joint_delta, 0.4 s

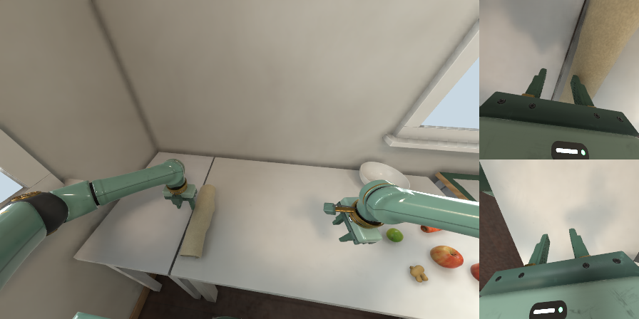R joints 89 61 -110 121 88 -80 -10, 403 -272 157, 14 0 -99, 98 17 14, 39. L joints 57 46 -75 88 92 -91 72, 469 284 68, 0 0 -100, 6 -100 0, 48. Torso joints 371. Base. Head 8 42. Camera 138 11 659, 74 10 -67, 14 -99 0

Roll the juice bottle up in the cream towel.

L533552509565555451527512 B500500500 E501500
